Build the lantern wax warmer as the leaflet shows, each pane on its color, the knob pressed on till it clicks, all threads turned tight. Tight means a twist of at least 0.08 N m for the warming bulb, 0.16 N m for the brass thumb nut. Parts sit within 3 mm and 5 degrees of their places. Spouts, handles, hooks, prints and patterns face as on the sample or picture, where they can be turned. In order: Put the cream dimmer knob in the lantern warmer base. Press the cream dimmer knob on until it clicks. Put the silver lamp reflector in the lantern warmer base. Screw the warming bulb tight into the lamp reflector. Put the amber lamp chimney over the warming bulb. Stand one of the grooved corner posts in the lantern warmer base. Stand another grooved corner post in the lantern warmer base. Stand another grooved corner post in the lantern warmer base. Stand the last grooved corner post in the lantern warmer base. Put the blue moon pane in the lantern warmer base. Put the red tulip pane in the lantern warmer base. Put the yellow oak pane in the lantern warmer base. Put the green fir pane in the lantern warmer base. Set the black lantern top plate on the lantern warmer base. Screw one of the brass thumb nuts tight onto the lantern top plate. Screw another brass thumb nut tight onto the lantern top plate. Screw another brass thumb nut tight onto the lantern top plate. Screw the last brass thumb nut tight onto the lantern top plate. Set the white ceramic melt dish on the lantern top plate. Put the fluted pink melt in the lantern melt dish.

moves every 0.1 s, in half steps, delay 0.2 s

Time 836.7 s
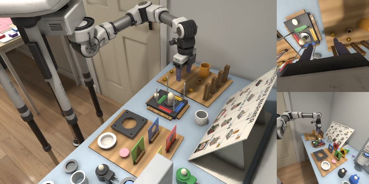C541 R545657450500600500566500575070e502608530

R576502578500464500500
R577500575500464500500
R577500575502462499500
R572500571502464499500
R563504563502470499500
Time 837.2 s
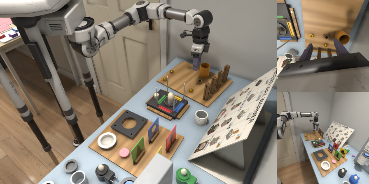C541 R564657471500600500538501592070e499608533

R547514545500478500500
R528528527499486498500
R514532512
R504528505
hold
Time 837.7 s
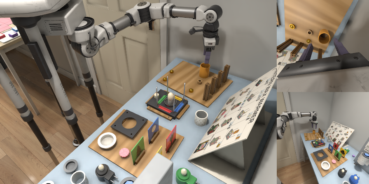C541 R578660485499600499515501599070e501610531

R499506498
hold
hold
R500500500
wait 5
R500514500
R500528500
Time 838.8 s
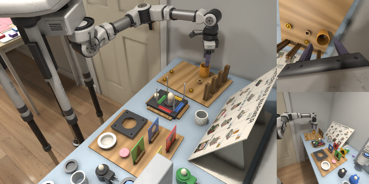C541 R578663485500600500515500599070e500612532

R500542503
R500546503
R500542500
R500532500
R500518500
